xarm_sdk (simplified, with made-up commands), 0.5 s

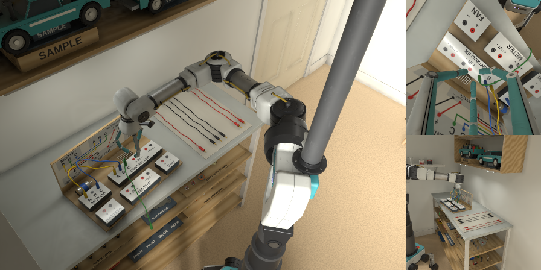R 585 -290 916, 3 -4 -100, 31 95 -3, 32, tips 0 -22 199, 20 11 199, -19 11 199. Base. Camera 180 654 2107, 9 -67 -73, -98 -17 4
arm.set_servo_cartesian([584.5, -290.2, 916.2, -178.4, 2.3, 161.9])
arm.set_gripper_position(157)
arm.move_thumb(0.0, -22.4, 199.0)
arm.move_index(20.0, 11.5, 199.1)
arm.move_middle(-19.0, 11.3, 198.8)
base.move(0.0, 0.0, 0.0)

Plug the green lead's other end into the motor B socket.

arm.set_servo_cartesian([502.5, -231.6, 928.6, -178.1, 7.5, 139.2])
arm.set_gripper_position(171)
arm.move_thumb(0.0, -23.3, 199.0)
arm.move_index(20.3, 12.1, 199.3)
arm.move_middle(-21.0, 11.9, 199.8)
base.move(-0.2, 0.0, 0.0)
